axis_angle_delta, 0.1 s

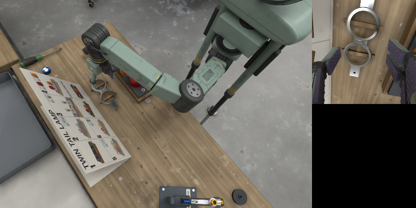R 704 -278 955, 6 1 -100, -99 -9 -6, 76. Camera 917 151 1714, -37 -23 -90, -71 69 11

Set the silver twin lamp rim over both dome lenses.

position: 0.7 0.6 -1.9; rotation: -0.03 0.28 -0.96 10.4
